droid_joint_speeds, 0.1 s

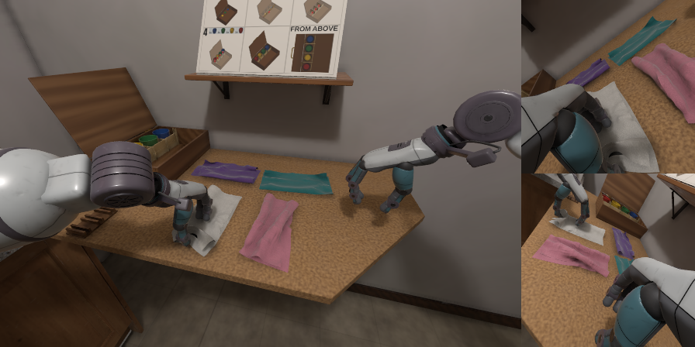R joints 110 60 -65 113 96 -69 -11, 681 -183 1008, 0 0 -100, 46 89 0, 40, tips 21 28 153, 30 88 155, 6 88 154. L joints 106 72 -72 138 55 -77 62, 598 246 932, 1 2 -100, -100 8 0, 67, tips 21 -14 153, 30 -102 155, 6 -102 154. Torso joints 354. Base. Head 10 32. Camera 248 15 1326, 84 14 -52, 17 -99 0

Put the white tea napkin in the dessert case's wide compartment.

[0.00, 0.00, 0.00, 0.01, -0.01, 0.00, 0.01, 0.67, 0.000, 0.000, 0.000, 0.000, 0.000, 0.000, 0.000, 0.000, 0.000, -0.04, 0.01, -0.01, 0.02, -0.05, 0.02, 0.02, 0.49, 0.001, -0.009, 0.000, 0.000, 0.013, 0.000, 0.000, 0.010, 0.000, 0.000, 0.000, 0.000, 0.00, 0.00, 0.00]
